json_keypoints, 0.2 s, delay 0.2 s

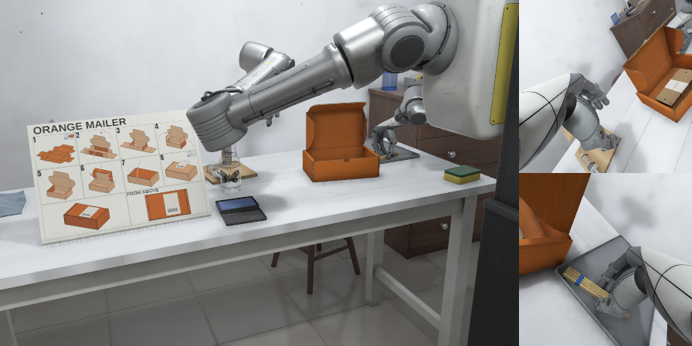R 659 -153 770, 0 0 -100, 95 32 0, 19, tips 15 29 134, 25 64 135, 7 65 135, -11 61 132. L 604 290 962, 12 -7 -99, -84 52 -14, 59, tips 12 -13 134, 25 -88 135, 7 -88 135, -12 -89 131. Base. Camera -699 803 1263, 89 -32 -32, -35 -94 -3
{"right": {"points": [659.1, -153.0, 889.9, 640.6, -159.5, 769.9, 677.2, -147.0, 769.8], "thumb": [15.1, 29.4, 134.2], "index": [24.9, 63.8, 135.4], "middle": [6.7, 64.6, 135.5], "ring": [-11.0, 61.3, 131.8]}, "left": {"points": [589.8, 298.6, 1081.1, 570.6, 310.5, 956.9, 636.9, 269.8, 967.6], "thumb": [12.5, -13.2, 133.8], "index": [24.7, -88.0, 135.1], "middle": [6.7, -88.0, 135.1], "ring": [-11.5, -89.0, 131.2]}, "base": [0.0, 0.0, 0.000]}

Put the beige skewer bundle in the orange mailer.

{"right": {"points": [658.0, -153.1, 904.9, 648.2, -156.7, 785.0, 667.8, -150.0, 784.9], "thumb": [17.0, 47.9, 129.2], "index": [24.0, 56.7, 132.5], "middle": [6.7, 59.3, 133.4], "ring": [-11.3, 58.9, 130.8]}, "left": {"points": [590.0, 298.5, 1081.2, 570.8, 310.4, 957.0, 636.9, 269.8, 967.6], "thumb": [12.1, -13.2, 133.8], "index": [24.6, -87.8, 135.4], "middle": [5.9, -87.9, 135.1], "ring": [-11.5, -88.9, 131.2]}, "base": [0.2, -0.2, 0.000]}
